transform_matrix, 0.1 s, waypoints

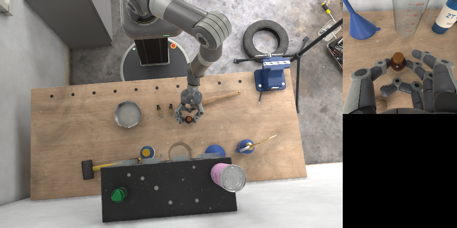R 528 177 53, 75 -16 -64, -20 -98 0, 36, tips 0 -35 176, 30 39 178, 0 23 179, -30 -25 119. Camera 719 64 1436, -16 2 -99, 8 100 0
matrix: 0.626 -0.202 0.753 0.528 -0.128 -0.979 -0.156 0.177 0.769 0.001 -0.639 0.053; gripper: 0.036; thumb: 0.000 -0.035 0.176; index: 0.030 0.039 0.178; middle: 0.000 0.023 0.179; ring: -0.030 -0.025 0.119

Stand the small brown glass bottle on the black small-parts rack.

matrix: 0.630 -0.213 0.747 0.528 -0.137 -0.977 -0.162 0.177 0.765 0.000 -0.645 0.106; gripper: 0.020; thumb: 0.000 -0.028 0.175; middle: 0.000 0.013 0.175
